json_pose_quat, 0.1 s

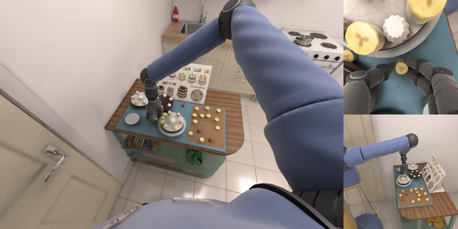R 730 20 863, 0 -1 -100, -60 80 -1, 21, tips 0 -23 178, 15 21 179, -15 21 179. Base. Head -8 51. Camera 134 -14 1636, 62 -9 -78, -14 -99 0
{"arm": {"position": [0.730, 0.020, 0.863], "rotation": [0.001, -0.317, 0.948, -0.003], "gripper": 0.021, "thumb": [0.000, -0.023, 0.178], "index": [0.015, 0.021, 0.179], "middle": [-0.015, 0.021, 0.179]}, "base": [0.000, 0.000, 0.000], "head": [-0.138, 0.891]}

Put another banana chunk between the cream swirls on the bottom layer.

{"arm": {"gripper": 0.005, "thumb": [0.000, -0.015, 0.174], "index": [0.015, 0.014, 0.176], "middle": [-0.015, 0.015, 0.176]}}
